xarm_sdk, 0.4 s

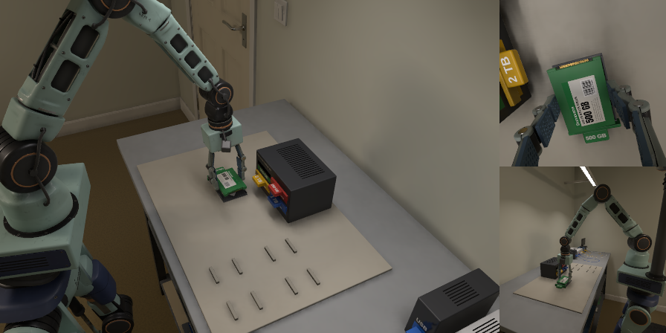R 462 209 49, 8 -3 -100, -96 -28 -7, 69. Base. Camera 341 -728 846, 15 77 -62, 98 -19 1
arm.set_servo_cartesian([462.0, 209.0, 49.1, -175.9, -2.7, -74.1])
arm.set_gripper_position(423)
base.move(0.0, 0.0, 0.0)

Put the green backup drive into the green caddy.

arm.set_servo_cartesian([462.4, 212.2, 38.6, -175.9, -2.0, -74.1])
arm.set_gripper_position(368)
base.move(0.2, 0.0, 0.0)
